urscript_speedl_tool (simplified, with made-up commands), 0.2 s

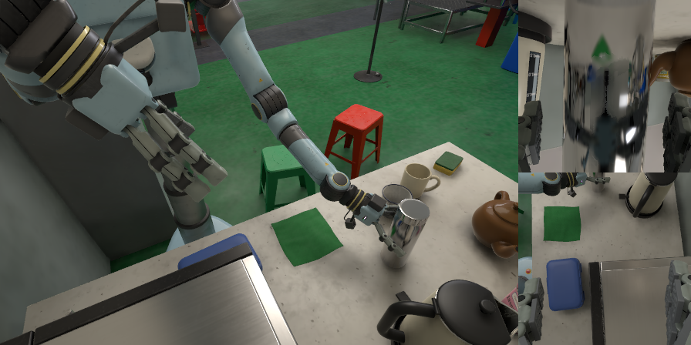R -89 225 284, 51 85 15, 37 -6 -93, 104. L 346 653 444, 77 33 -54, 57 1 82, 104. Camera 768, -5 67 74, 100 7 0

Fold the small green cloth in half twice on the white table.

right: speedl(in_tool([0.000, 0.000, 0.000, 0.00, 0.00, 0.00]), a=5)
right: rq_move(1)
left: speedl(in_tool([0.024, -0.002, -0.061, 0.00, 0.00, 0.00]), a=5)
left: rq_move(0)
